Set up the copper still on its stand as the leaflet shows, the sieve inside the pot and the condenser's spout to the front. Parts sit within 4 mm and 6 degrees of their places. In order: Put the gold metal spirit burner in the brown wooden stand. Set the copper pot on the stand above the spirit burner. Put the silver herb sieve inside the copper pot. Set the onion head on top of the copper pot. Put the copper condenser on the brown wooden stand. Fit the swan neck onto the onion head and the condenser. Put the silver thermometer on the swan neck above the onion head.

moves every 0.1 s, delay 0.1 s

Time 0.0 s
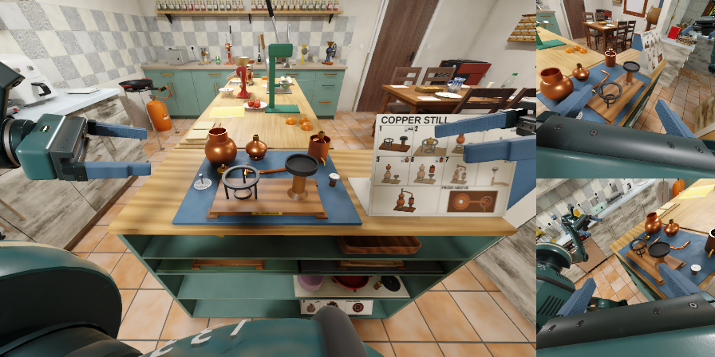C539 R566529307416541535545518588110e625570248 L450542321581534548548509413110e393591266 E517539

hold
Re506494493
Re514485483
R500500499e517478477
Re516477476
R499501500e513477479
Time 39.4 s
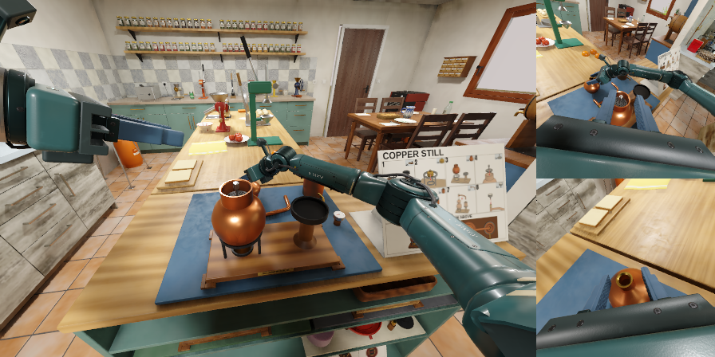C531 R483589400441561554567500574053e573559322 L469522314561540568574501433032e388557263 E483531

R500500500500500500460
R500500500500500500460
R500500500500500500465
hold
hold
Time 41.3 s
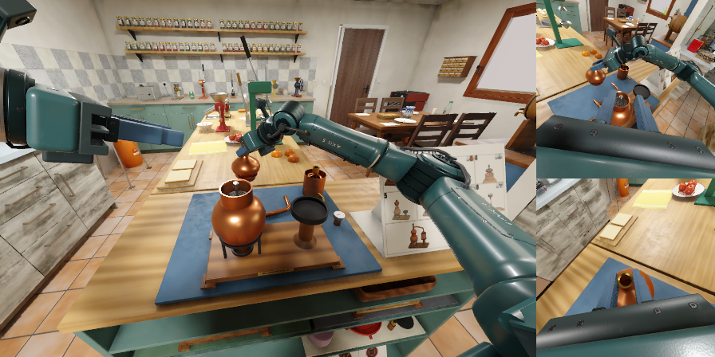C531 R483555384441561554567500574025e579545322 L469522314561540568574501433032e388557263 E483531

R501462460e509480496
R501464458e509478495
R501467456
R500470454
R500473452
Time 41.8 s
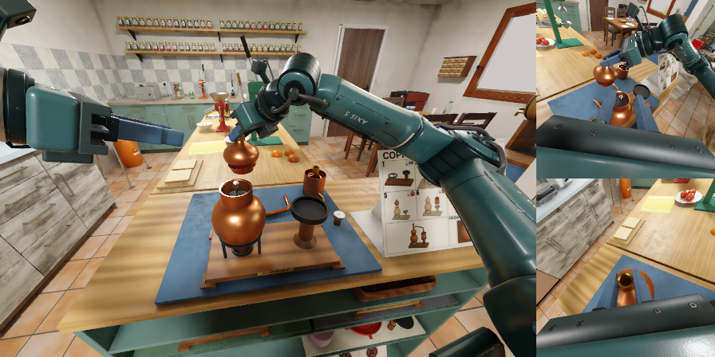C531 R484535361441560554567500574025e583534320 L469522314561540568574501433032e388557263 E483531

R501478451
R501489454500499500500
R500499460
R500507476
R500510491
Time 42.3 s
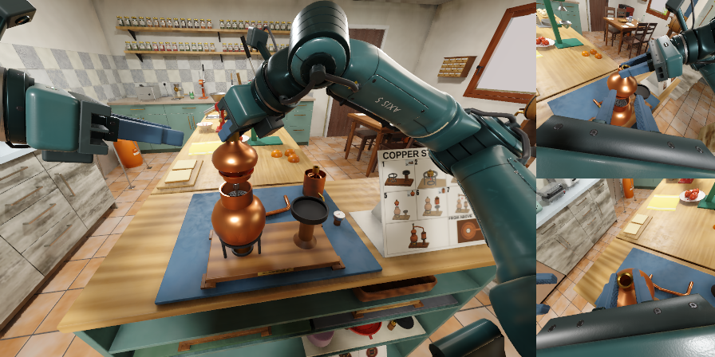C531 R484528338441560554567500574025e584527318 L469522314561540568574501433032e388557264 E483531

R500508499 L500500500
R499503500
hold
R500500500
hold
hold
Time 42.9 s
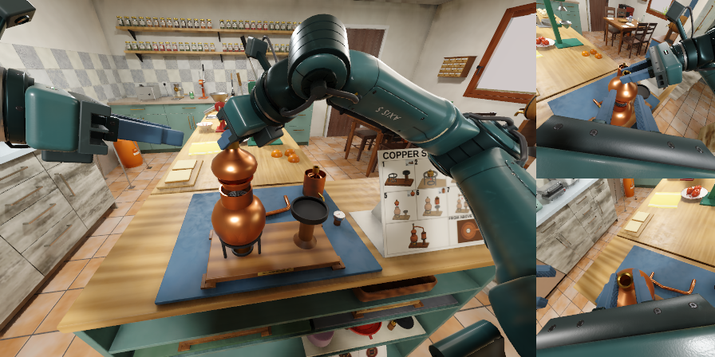C531 R484531337441560553567500574025e585528318 L469522314561540568574501433032e388557263 E483531

hold
R499502499500500499500
R498506498
R498510498
R499511499
R500510499
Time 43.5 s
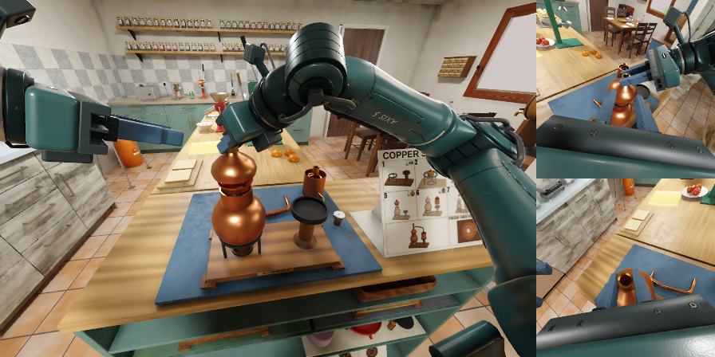C531 R483534336441561553567499574025e584529319 L469522314561540568574501433032e388557263 E483531

R500508499
R500505500
R500503500
hold
R500501500500500499500
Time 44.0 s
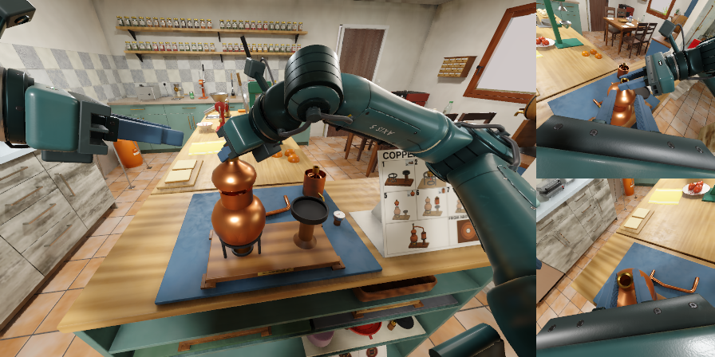C531 R483537336441560553567500574025e585531319 L469522314561540568574501433032e388557264 E483531

hold
hold
R500502500500500499519
hold
hold
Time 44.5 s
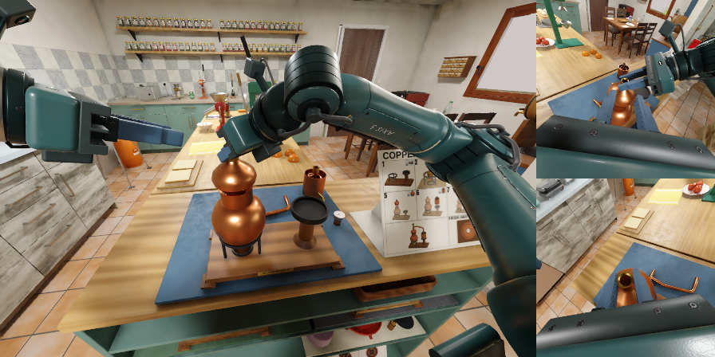C531 R483538336441561553567499574031e585531319 L469522314561540568574501433032e388557264 E483531

hold
hold
hold
R503494497500500500510e504495498
R507487495e507491496
R514480493500502500500
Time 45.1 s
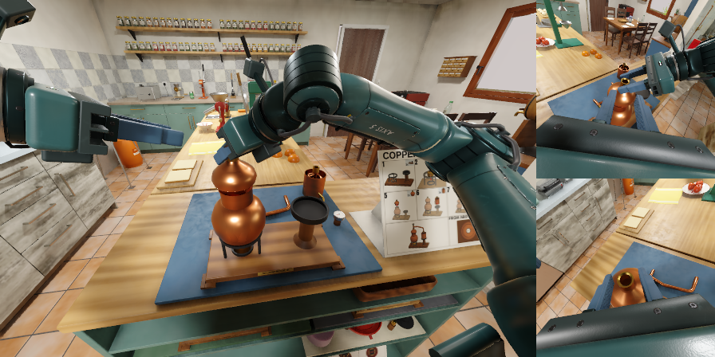C531 R484537336441561553567499574044e585530319 L469522314561540568574500433032e388557263 E483531

R521478494499504500500
R532486506499507500500
R541499520498510500500
R543510529497511499500
R539517533498510499500
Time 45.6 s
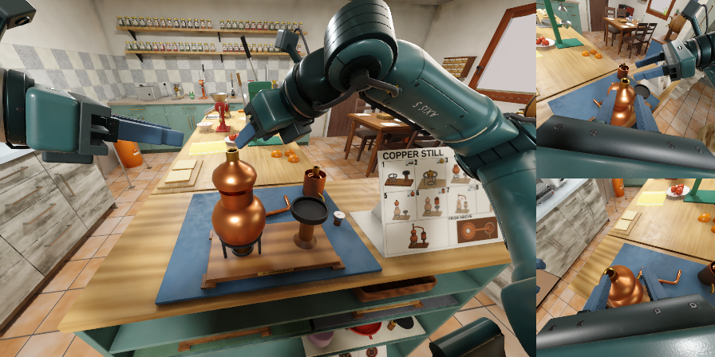C531 R498530338447562558574501567054e595528314 L469522314561540568574501433032e388557263 E483531

R535522535499509499500
R534524535499509499500
R533525535499509499500e518510486
R532525536499509499500e516509487
R531524536499509499500
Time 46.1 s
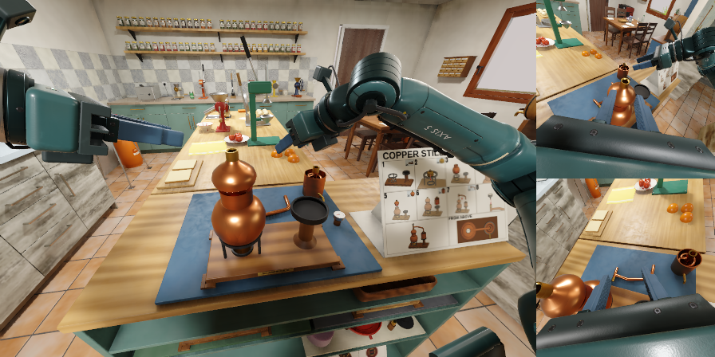C531 R518541356459565564585501553054e608537306 L469522314561540568574501433032e388557263 E483531

R531525536499509499500
R530525536500509499500
R531526536500509499500
R531525536499509499500
R531525536499509499500
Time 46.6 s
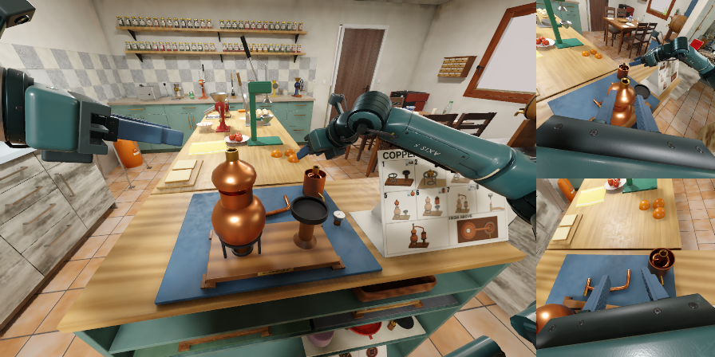C531 R535555377471566569593500538054e612542302 L469522314561540568574501433032e388557264 E483531

R531524535500508499500
R529522532500508500500
R522516523500506500500
R513510514500504500500
R507504507
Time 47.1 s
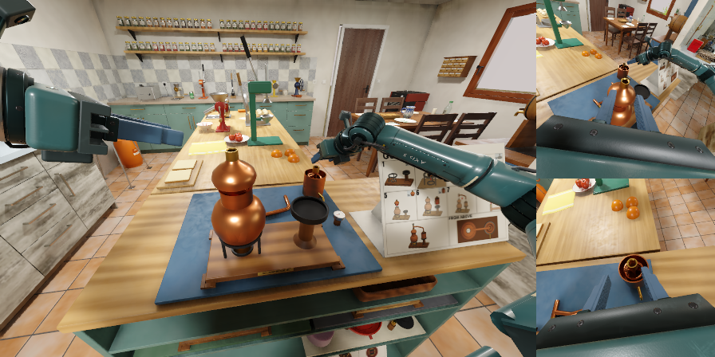C531 R551567394482568571597500524054e612546302 L469522314561540568574501433032e388557263 E483531

R503502502500501500500
hold
hold
hold
hold
R499506505
